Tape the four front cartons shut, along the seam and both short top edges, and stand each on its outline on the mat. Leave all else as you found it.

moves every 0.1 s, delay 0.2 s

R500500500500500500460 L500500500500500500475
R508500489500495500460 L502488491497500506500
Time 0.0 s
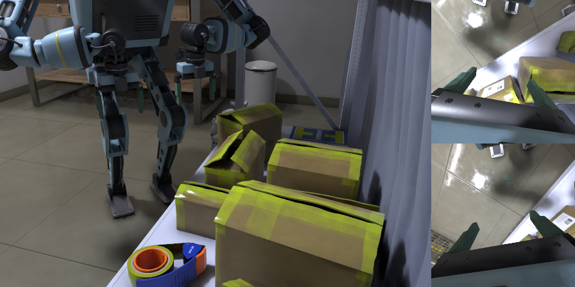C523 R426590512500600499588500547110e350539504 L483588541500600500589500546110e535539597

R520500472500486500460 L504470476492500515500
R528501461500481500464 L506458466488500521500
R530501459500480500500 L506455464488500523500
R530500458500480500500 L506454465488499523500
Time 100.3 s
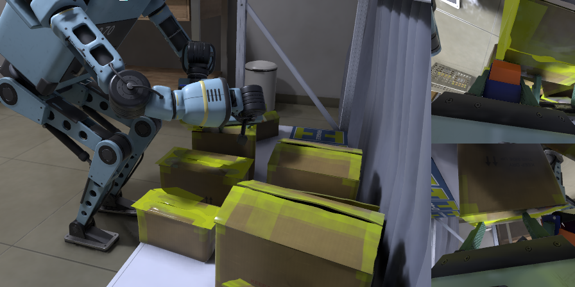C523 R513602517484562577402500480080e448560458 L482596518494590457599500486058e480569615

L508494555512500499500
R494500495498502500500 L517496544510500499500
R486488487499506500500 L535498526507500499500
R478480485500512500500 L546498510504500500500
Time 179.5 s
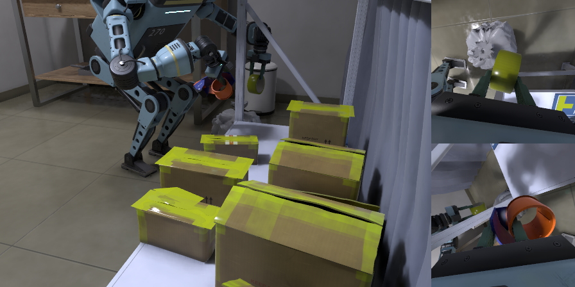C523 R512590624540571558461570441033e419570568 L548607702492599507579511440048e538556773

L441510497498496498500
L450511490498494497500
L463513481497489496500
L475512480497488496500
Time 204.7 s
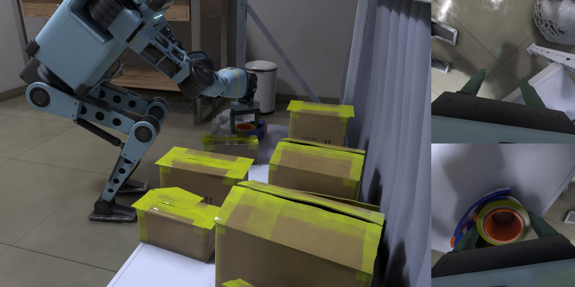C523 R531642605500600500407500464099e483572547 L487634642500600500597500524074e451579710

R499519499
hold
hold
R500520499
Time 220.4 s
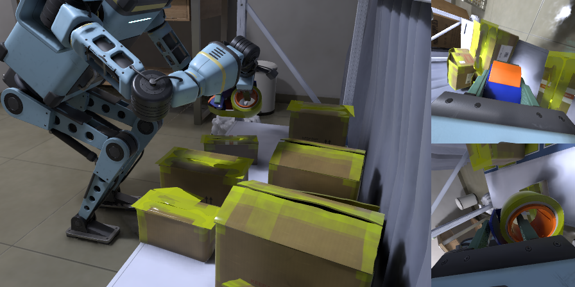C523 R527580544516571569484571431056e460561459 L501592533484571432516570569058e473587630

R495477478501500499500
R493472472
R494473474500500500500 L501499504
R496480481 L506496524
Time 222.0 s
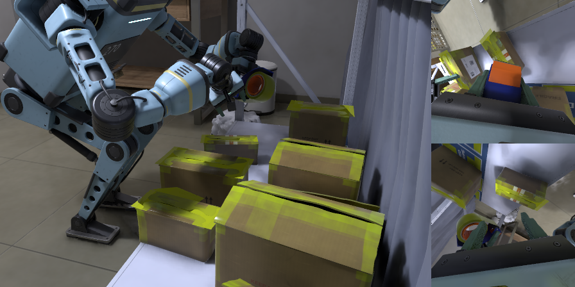C523 R512592530527570566415550482075e440569446 L523595575480589459578540549058e485571653

R491539530507529523500 L520518505508527482500
R492539533507529523500 L519519503508527483500
R493535530506527521500 L518517501507524484500
R495521518504517513500 L511510500504515490500
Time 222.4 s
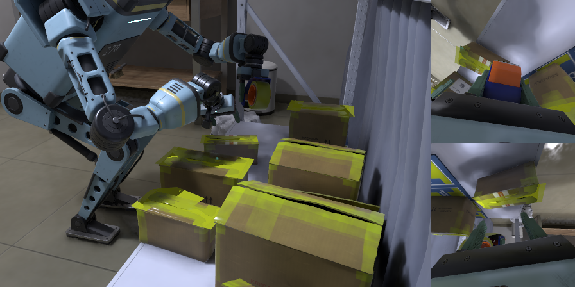C523 R508609542531573561405517527075e435581457 L532603578491597477598512515058e490566651

R498507506
L501499500
hold
R500501501 L500500499
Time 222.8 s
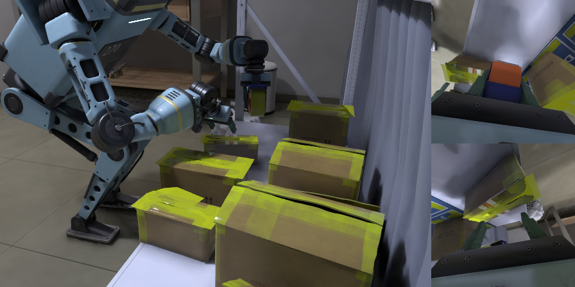C523 R506617549531575558412500547075e432588468 L536607578499599483600500496058e492565649

R500509505 L499507490499500500500
R500518509 L499516480
R500522511 L498521475
R500522510500501500500 L499520476
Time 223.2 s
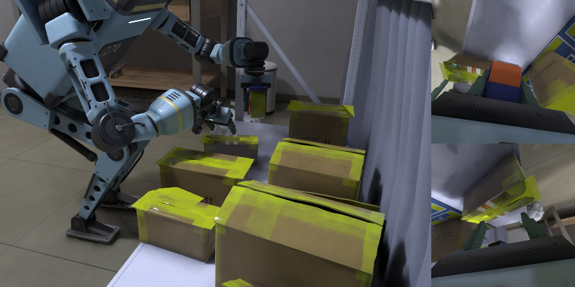C523 R506620551531575558412501547075e432588469 L536609575499599483600500497058e492566648

R499519506 L499518479
R500515502 L499515483
R499512499 L499509490
hold
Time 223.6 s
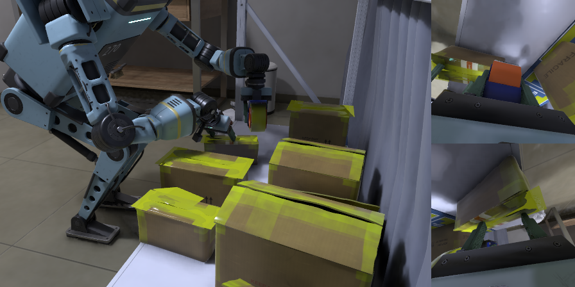C523 R507627554532574559412501547075e431590473 L535618565499599483600500497058e492569639

L501500500
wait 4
L501500500
hold
L501500500
hold
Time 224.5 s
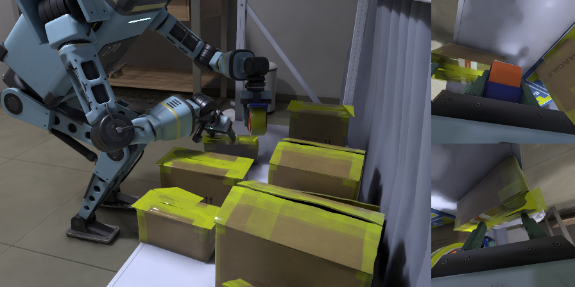C523 R507627554533574559412501547075e430590473 L535620564499598483600500497058e492570637

hold
R499510499 L500508501
R499509499 L500516501500499500500
L499517501
R499508499 L500512500
L500509501
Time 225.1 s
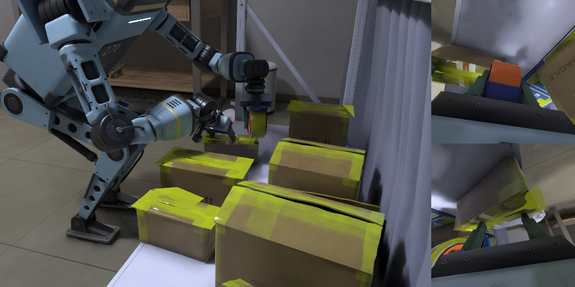C523 R507627554533574559412501547075e430590473 L535623564499599483600500497058e491571636

L500509502500500499500
hold
hold
hold
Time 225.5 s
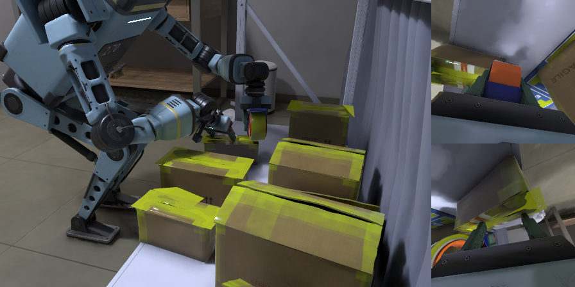C523 R507627554533574559412501547075e430590473 L535625564499598481600501498058e491572636

hold
L500508493
L500508484
L500508479
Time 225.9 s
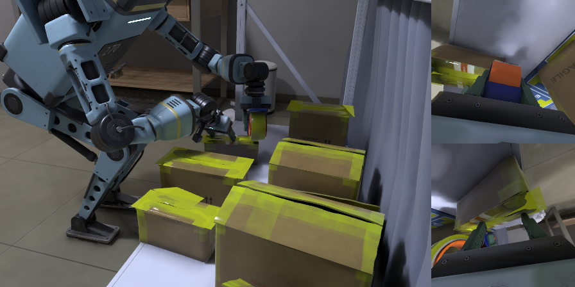C523 R507627554533574559412501547075e430590473 L535625564499598481600501498058e491572636

L500507479
L499507479
L499506479
L499506479
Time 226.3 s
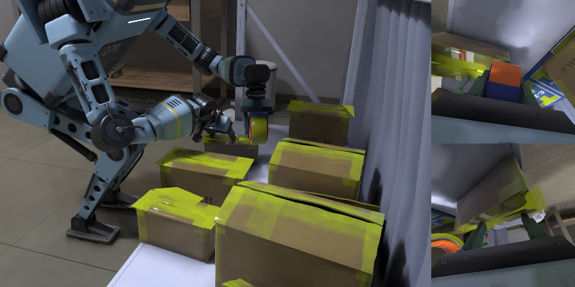C523 R507627554533574559412501548075e430590473 L535625555499598482600501498058e492572629

L499506480499500500500
L500507485491500500500
L500507490482500499500
L500506495480500499500
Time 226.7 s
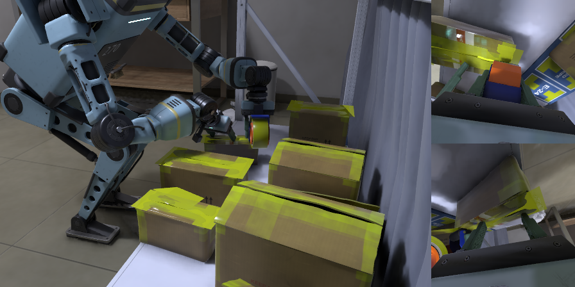C523 R507627554533574559412501548075e430590473 L535625546499598480600501497058e493572621

L500504495483499500500
L500501494486499500500
R499506498 L500497496490500499500
R499496490497503502500 L499485506501500499500
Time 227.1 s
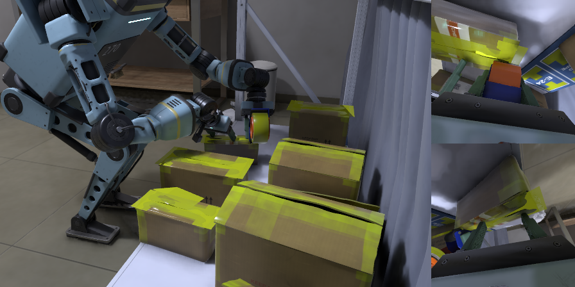C523 R507627554533574559412501548075e430590473 L535625544498590456600501498058e488576628

R499483480496507503500 L500473520512500500500
R501473477497510503500 L501469532516500500500
R501472475497513503500 L501473540515500500500
R501474473496516503500 L501476544514500500500
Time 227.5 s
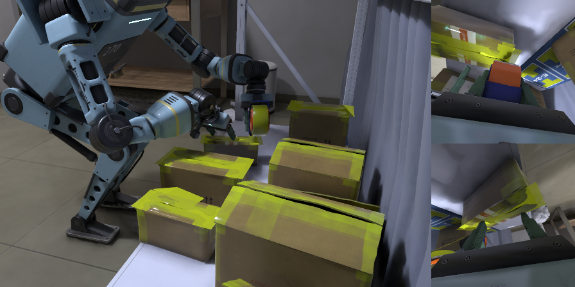C523 R507622549535577554416500554075e430590471 L535617549499592462600500498058e489575632

R501476474496517503500 L501478541513500501500e510482519
R500486483497511503500 L500486525508500501500
L500494509503500500500
R501500500
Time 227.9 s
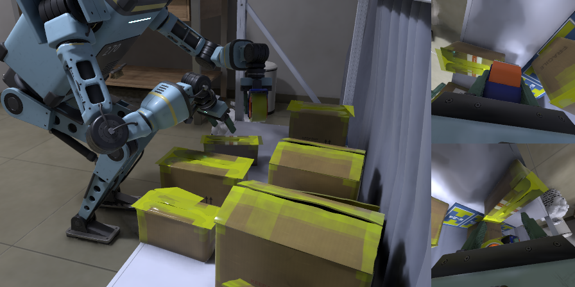C523 R507611537542581541430500572075e428589467 L536607567500598481600500498058e493568640

hold
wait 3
R500501501
hold
hold
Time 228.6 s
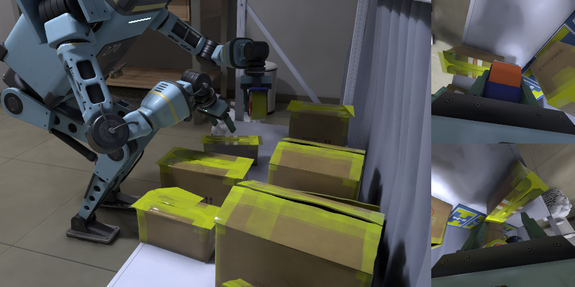C523 R507611537542582540431500572075e429589467 L535607568500599483600500498058e494566641

hold
R508492479497498498505 L487504512502499500500
R516485459494497496500 L473509525505498501500
R519481452493496496500 L468511530506498501500
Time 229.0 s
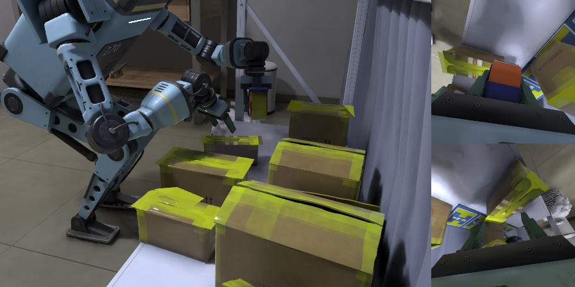C523 R507611537542582540431500572076e429589468 L535607568500599483600500498058e494566641

R519482453493496496500 L469510529506497501500
R519482452493496496500 L468510529506497501500
R519482452493497496500 L468509529506498501500
R519482452493497496500 L469509529506498501500
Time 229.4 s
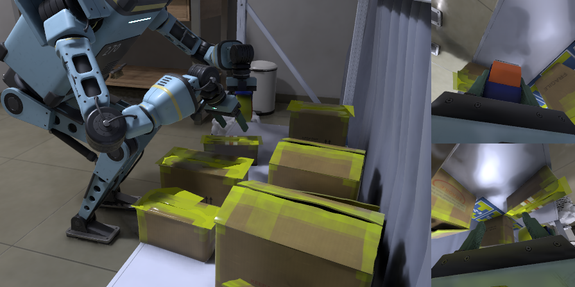C523 R515603515545583533427513567080e431581456 L521612581500600493600501502058e488569652

R519482453493496496500 L469510529506497501500
R519482452493496496500 L468510529506497501500
R518482453493496495500 L469509529506498501500
R519481452492496495500 L468509530506498501500
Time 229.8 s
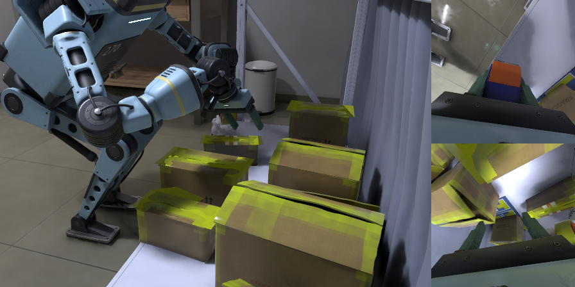C523 R524595495548583527424524560080e433572445 L507616595499600502600501506058e480569663

R519482453492497496500 L468510530506497500500
R519482453493497496500 L469510529506497500500
R518482453493496496500 L469509529507498501500
R518482453493496496500 L469509529507498501500e486489519
